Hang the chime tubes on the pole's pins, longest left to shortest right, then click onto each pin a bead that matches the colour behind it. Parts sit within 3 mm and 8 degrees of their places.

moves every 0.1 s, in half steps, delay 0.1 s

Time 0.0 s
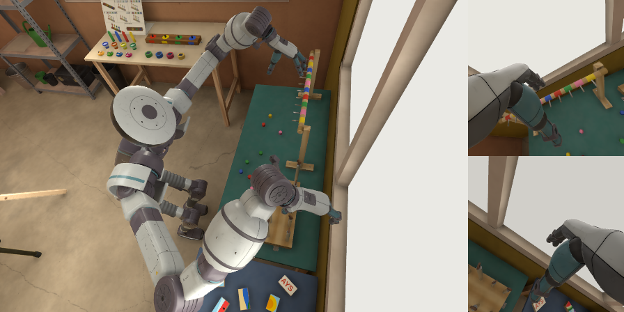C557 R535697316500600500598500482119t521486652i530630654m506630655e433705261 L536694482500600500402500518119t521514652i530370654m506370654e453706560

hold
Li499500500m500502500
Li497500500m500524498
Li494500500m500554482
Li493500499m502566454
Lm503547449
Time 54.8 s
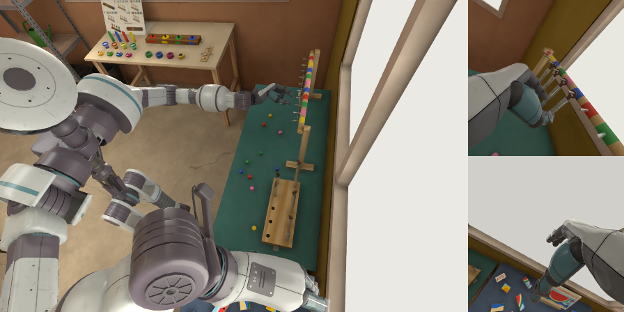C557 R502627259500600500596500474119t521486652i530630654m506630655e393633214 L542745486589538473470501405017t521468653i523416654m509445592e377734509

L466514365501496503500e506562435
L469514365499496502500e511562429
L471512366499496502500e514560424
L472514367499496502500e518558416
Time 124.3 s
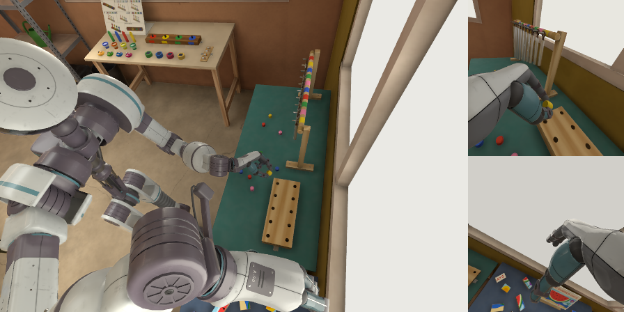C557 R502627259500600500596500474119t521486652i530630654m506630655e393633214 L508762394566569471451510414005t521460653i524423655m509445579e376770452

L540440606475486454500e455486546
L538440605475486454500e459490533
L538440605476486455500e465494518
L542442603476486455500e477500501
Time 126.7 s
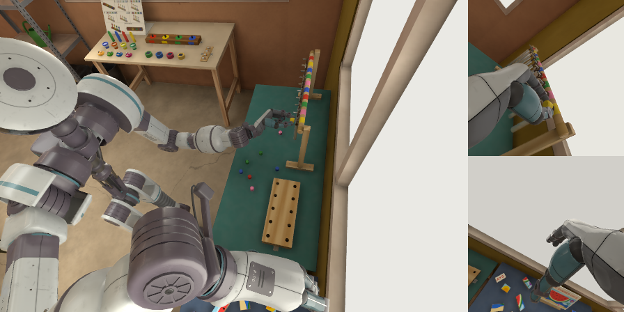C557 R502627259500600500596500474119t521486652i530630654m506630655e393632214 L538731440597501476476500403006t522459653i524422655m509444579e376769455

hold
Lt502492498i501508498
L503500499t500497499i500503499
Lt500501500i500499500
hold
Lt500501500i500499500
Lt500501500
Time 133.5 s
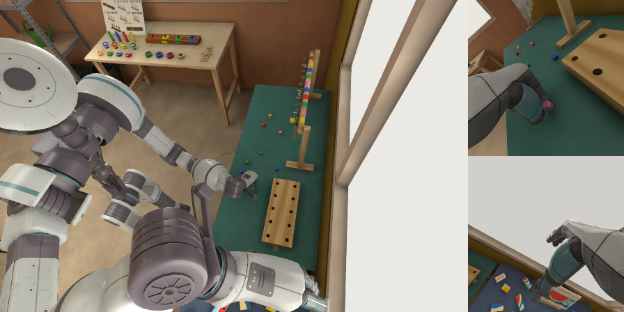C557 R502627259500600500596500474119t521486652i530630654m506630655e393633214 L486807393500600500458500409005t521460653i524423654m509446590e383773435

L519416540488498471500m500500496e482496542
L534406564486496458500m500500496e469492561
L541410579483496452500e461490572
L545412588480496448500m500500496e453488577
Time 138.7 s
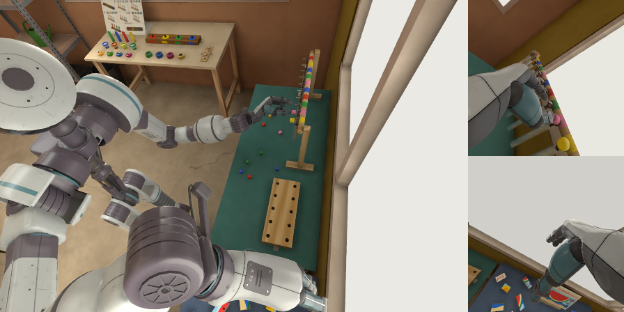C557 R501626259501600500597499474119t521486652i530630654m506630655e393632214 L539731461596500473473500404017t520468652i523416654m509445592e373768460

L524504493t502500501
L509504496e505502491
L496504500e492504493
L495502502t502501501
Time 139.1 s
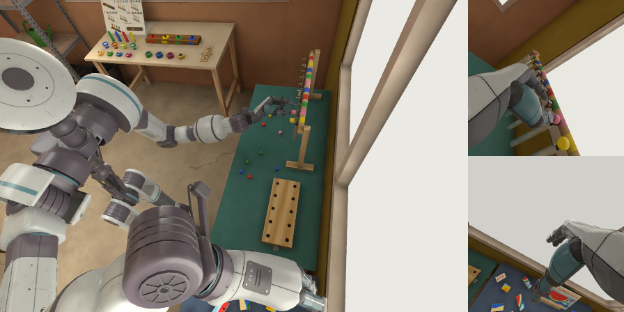C557 R501626259501600500596499474119t521486652i530630654m506630655e393632214 L539731460596500472472500404016t521467653i523416654m509446593e372768460

L496500500
Lt500500501
hold
Lt499500500
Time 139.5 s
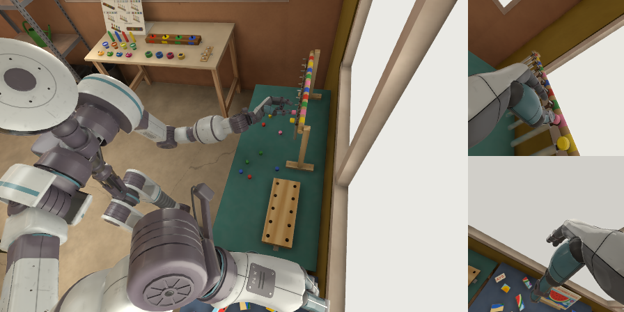C557 R502627258500600500596500474119t521486652i530630654m506630655e393632214 L538731460596500474474500404017t522468654i523416654m509446593e372768460

Lt499500499
L500502500t499501499i500499500
L489500503503500504500t500502499i500498500
L477500505504502509500t500502500
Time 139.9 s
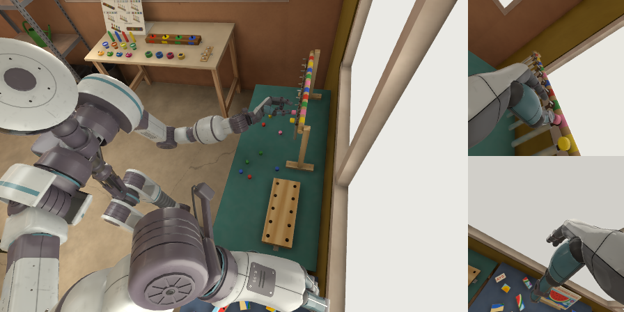C557 R502627259500600500596500474119t521486652i530630654m506630655e393633214 L538731461597500474474500403018t522469653i523416654m509446593e372768459

L466506504509504521500
L458518498516506534500e473448613
L452544483522508544500e475438621
L447566471523510549500
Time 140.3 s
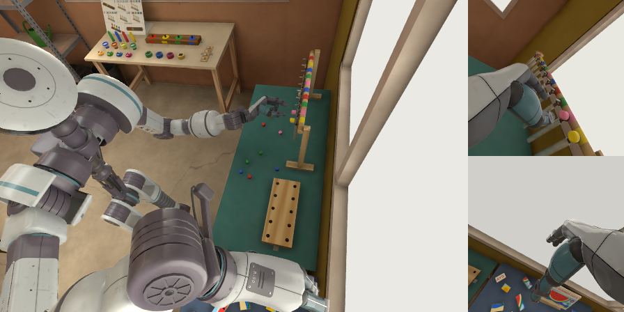C557 R502627259500600500596500474119t521486652i530630654m506630655e393633214 L531735461594518472471503404020t522470653i523414654m509445593e367763472

L443588462522512551500
L441590459524512552500e494456565
L436592458524510552500e502460558
L431590463524510552500e510464549
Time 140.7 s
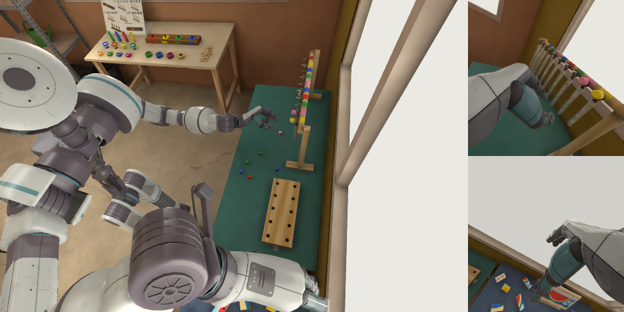C557 R502627258500600500596500474119t521486652i530630654m506630655e393632214 L518753453580553472463507407020t522470653i523414654m509445593e363753488

L430592466523510554500e512472536
L431588464524510552500e521478525
L433588464524510552500e529488514
L434592462523510554500e538498502
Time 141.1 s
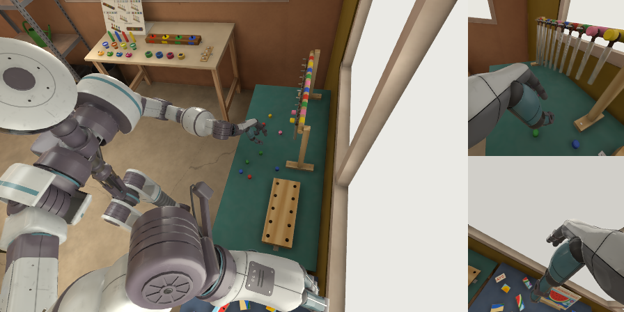C557 R502626259501600500596499474119t521486652i530630654m506630655e393632214 L503773446555581479455507411020t522470653i523414654m509445593e364748496

L440590460523510554500e546508491
L447586460524510552500e551514478
L449582463522510548500e548518471
L455574469520508543500e541518470
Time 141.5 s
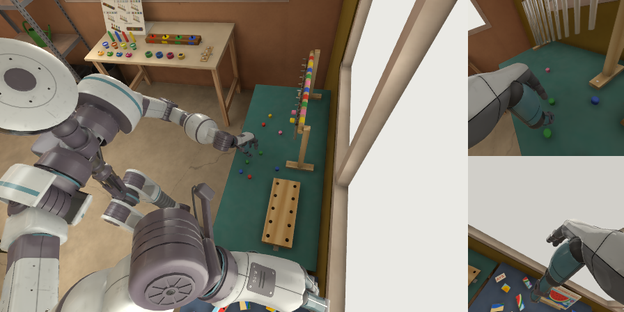C557 R502627259500600500596500474119t521486652i530630654m506630655e393633214 L489792439522597491447504416020t522470653i523414654m509445593e372749494

L462558477516506534500e531514476
L476538485510504524500
L488518493
L494510499502500505500
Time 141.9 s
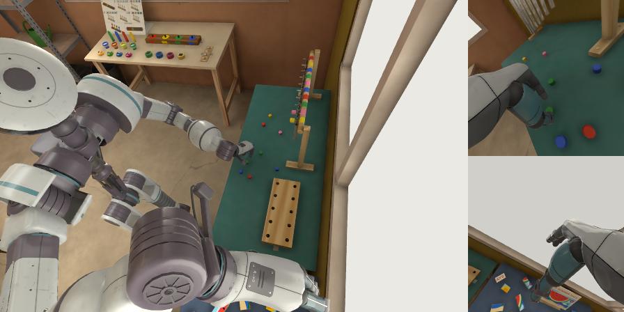C557 R502627259500600500596500474119t521486652i530630654m506630655e393632214 L482802435501600500443500418020t522470653i523414654m509445593e378751490

hold
hold
hold
L497510501t500496500i500502500
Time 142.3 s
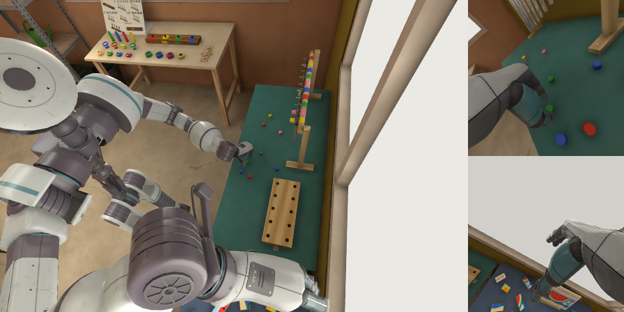C557 R502627259500600500596500474119t521486652i530630654m506630655e393632214 L481803435500600500443500418020t522470653i523414654m509445593e379752489

L495522502t500494500i500504500
L495528502
L496524503t500496500i500504500
L499514502t499496500i500504500
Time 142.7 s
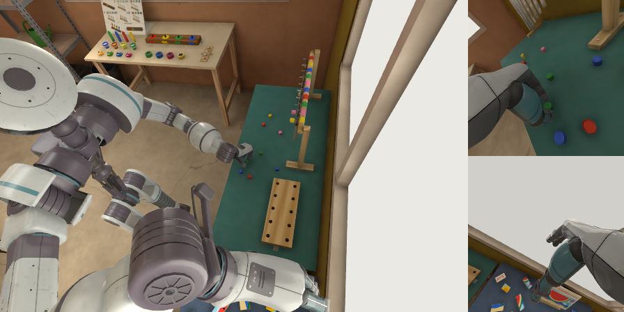C557 R502627259500600500596500474119t521486652i530630654m506630655e393632214 L481807435500600500443500418013t522465653i523418655m509445593e377752489

Lt499496500i500504500
Lt500496500i501504500
L500500500t500496500i500504500
Lt500498499i500501499
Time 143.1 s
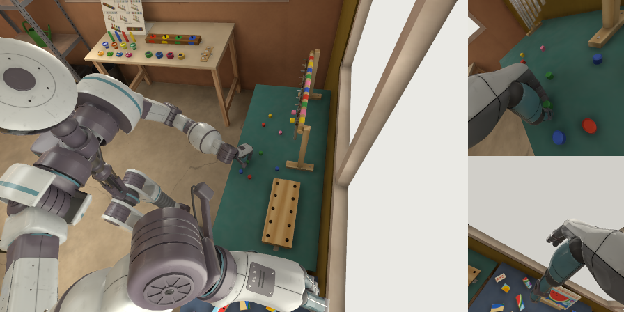C557 R502627259500600500596500474119t521486652i530630654m506630655e393632214 L480808436500600500443500418007t521461653i523422655m509445593e377753488

L500498500t501495498i501505498m500500498
L500484500498500499500t501491497i501509497m500501496
L502466501496500495500t501490498
L503442506491498484500t501491498i501509498m500500496e484484525
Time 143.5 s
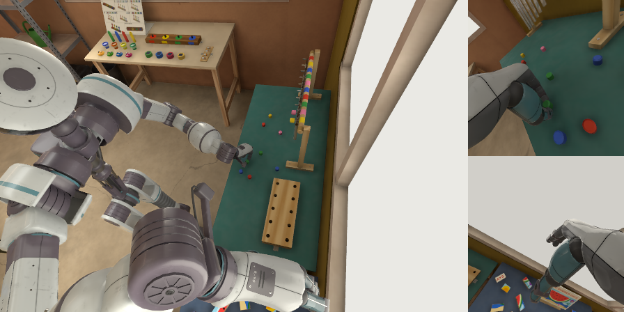C557 R502627259500600500596500474119t521486652i530630654m506630655e393632214 L480806436501600499443500418005t521460653i524423654m509446590e376752488

L508424514487494470500m500500496e469478536
L526412528481492460500m500500496e456474540
L544410540477490454500m500500496e449474536
L561414551476490448500e449474531
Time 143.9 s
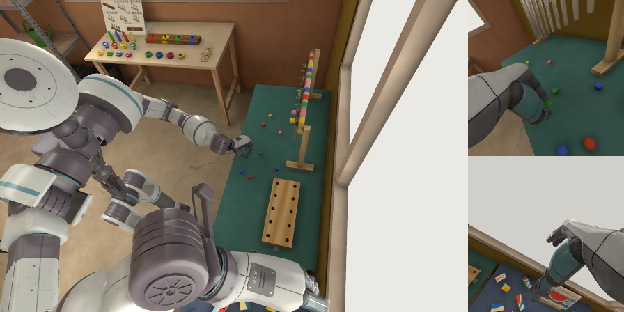C557 R502627259500600500596500474119t521486652i530630654m506630655e393633214 L485791439522597490447503415005t521460653i523423654m509446585e371749495

L569420553477490446500m500500496e452482522
L575422554477490446500e459494508
L581420553477490446500m500500497e467506493
L581422553476490448500m500499498e474516481
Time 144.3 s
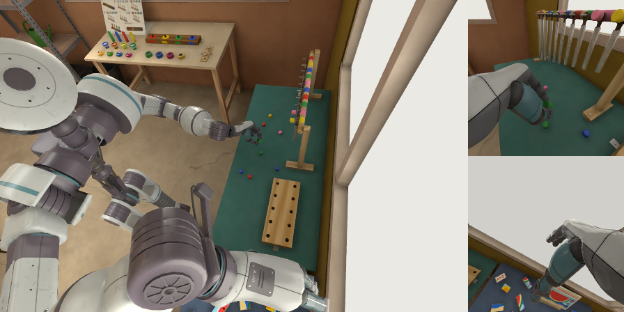C557 R502627259500600500596500474119t521486652i530630654m506630655e393633214 L500773449555581478455507411005t521460653i523423654m509446581e362745499

L581420551475490445500e483526468
L581418548475488445500e492538452
L576420544475488445500e500550436
L574416536475488445500e513558418
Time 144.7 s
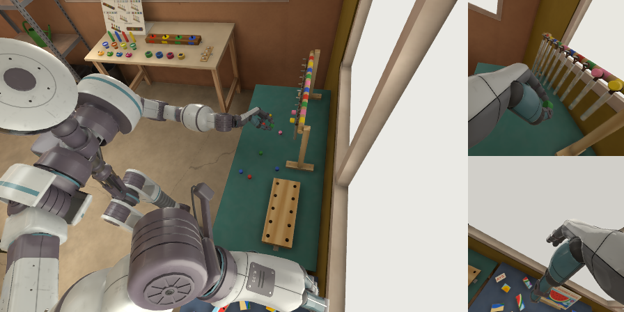C557 R502627259500600500596500474119t521486652i530630654m506630655e393633214 L517756459581552471463506407006t521460653i523423654m509445580e359749495

L569420528476488448500e522564405
L566422520478490449500e536566392
L564434517479490455500e546562386
L553454511483492464500e546548400
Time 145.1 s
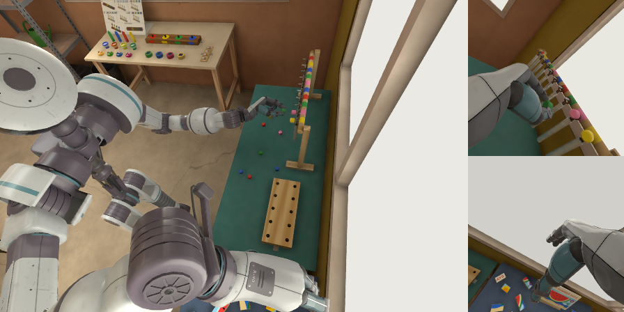C557 R502627259500600500596500474119t521486652i530630654m506630655e393632214 L532738465594516471471502404006t521460653i523423654m509445580e364759479

L541468504488494475500
L522488501493496487500
hold
hold
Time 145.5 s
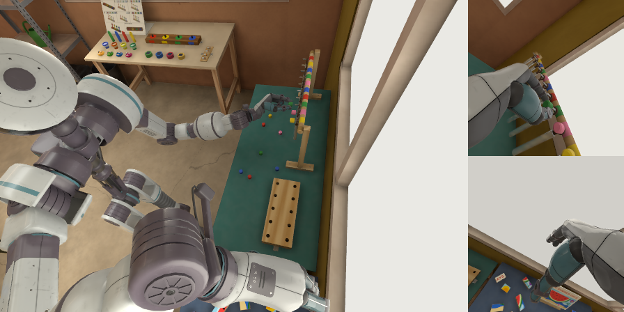C557 R502627259500600500596500474119t521486652i530630654m506630655e393632214 L539731466597501474474499403006t521460653i523423654m509445580e372766464

L498498499501500498500
hold
hold
L508500498
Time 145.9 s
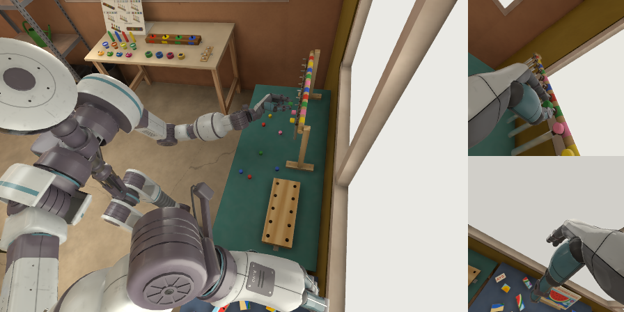C557 R502627259500600500596500474119t521486652i530630654m506630655e393632214 L539731466597500474474500403006t521460653i523423654m509445580e372767463

L516500495500498500500
L520500493
L519502494
L516502495
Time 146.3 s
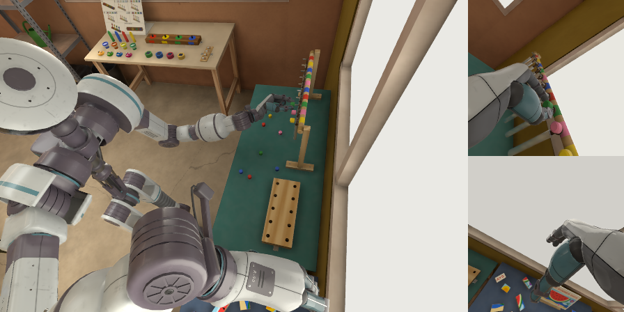C557 R502627259500600500596500474119t521486652i530630654m506630655e393632214 L542731465597500475475500403006t521460653i523423654m509445580e375767461

L514500496
L511498497499500502500
L505500498
hold
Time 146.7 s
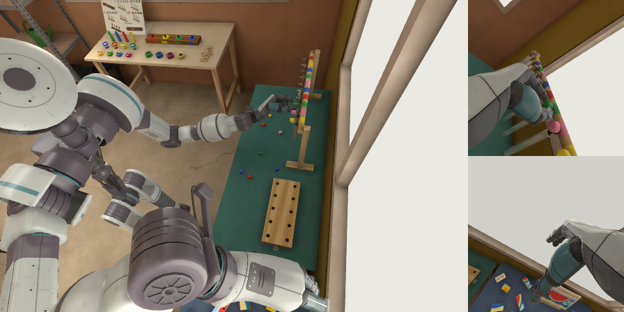C557 R502627259500600500596500474119t521486652i530630654m506630655e393632214 L544731464597500475475499403006t521460653i524423654m509445580e377767460

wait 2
Lt501496499i501504499
L503500499t499500500i500501500
Lt500501500i500499500
hold
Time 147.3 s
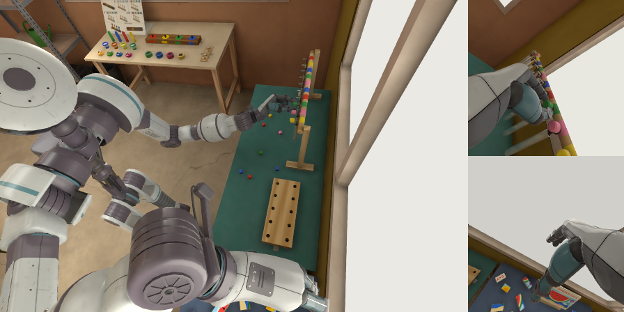C557 R502627259500600500596500474119t521486652i530630654m506630655e393632214 L544731464597500475475499403006t521460653i524422655m509445580e378767460

L503502499t501501500i500499500
Li500499500
L499500502t500505500i499495500m500500501
L495500504t500506500i499495500m500501506e494496511
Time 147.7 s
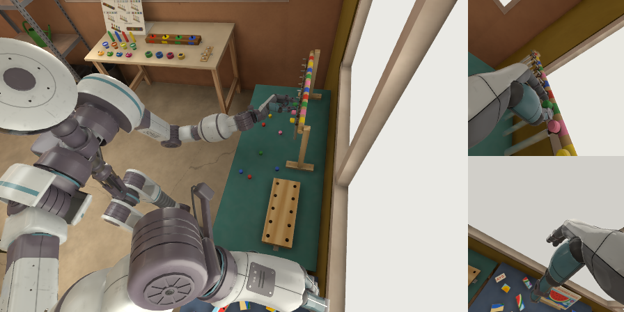C557 R502627259500600500596500474119t521486652i530630654m506630655e393632214 L545731464597500475475499403009t521462653i523421655m509445580e378767460

L480500507m500500507e481496515
L468500512m500500508e468498517
L471500525m499500506
L487500536501502498500m499501505
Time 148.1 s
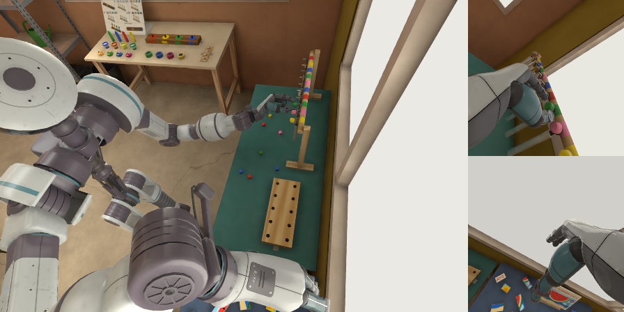C557 R502627259500600500596500474119t521486652i530630654m506630655e393632214 L541731465597501475475499403017t521467653i523416655m509445587e374767462

L505496537m500500503
L516502529m500500502
L522502514e518492512
L522500501m500500501
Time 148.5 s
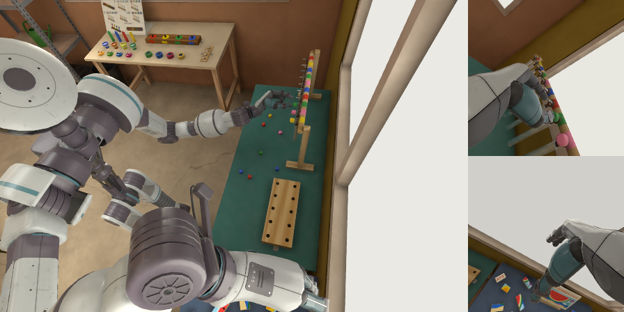C557 R502627259500600500596500474119t521486652i530630654m506630655e393633214 L541731472597500474474500403017t521468653i523415655m509446592e373765466

L523500495
L529502493
L530504491t502499500
L524504493
